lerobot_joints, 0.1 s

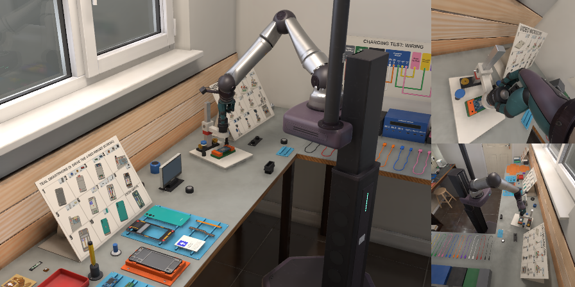R joints 22 62 51 106 76 -69 -47, 547 55 187, 1 1 -100, 68 -73 0, 35, tips 14 21 124, 23 71 125, 5 71 125, -10 43 56, -22 42 51. Torso joints 809. Base. Camera -903 1639 1053, 62 -66 -42, -73 -68 -1
{"j1.pos": 21.5, "j2.pos": 62.3, "j3.pos": 51.2, "j4.pos": 106.3, "j5.pos": 76.1, "j6.pos": -68.9, "j7.pos": -46.6, "grip.pos": 37, "thumb_x.pos": 14.0, "thumb_y.pos": 20.8, "thumb_z.pos": 123.9, "index_x.pos": 23.4, "index_y.pos": 70.8, "index_z.pos": 125.5, "middle_x.pos": 5.2, "middle_y.pos": 71.5, "middle_z.pos": 125.2, "ring_x.pos": -10.1, "ring_y.pos": 43.4, "ring_z.pos": 55.7, "little_x.pos": -22.0, "little_y.pos": 41.9, "little_z.pos": 50.5, "t1.pos": 808.8, "forward.pos": 0.0, "left.pos": 0.0, "turn_left.pos": 0.0}

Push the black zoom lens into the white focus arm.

{"j1.pos": 21.3, "j2.pos": 62.9, "j3.pos": 50.7, "j4.pos": 106.1, "j5.pos": 75.5, "j6.pos": -68.7, "j7.pos": -46.2, "grip.pos": 21, "thumb_x.pos": 15.6, "thumb_y.pos": 48.9, "thumb_z.pos": 115.2, "index_x.pos": 21.7, "index_y.pos": 56.9, "index_z.pos": 122.0, "middle_x.pos": 5.3, "middle_y.pos": 56.6, "middle_z.pos": 119.9, "ring_x.pos": -10.2, "ring_y.pos": 43.7, "ring_z.pos": 55.5, "little_x.pos": -21.6, "little_y.pos": 41.9, "little_z.pos": 50.5, "t1.pos": 808.9, "forward.pos": 0.0, "left.pos": 0.0, "turn_left.pos": 0.0}
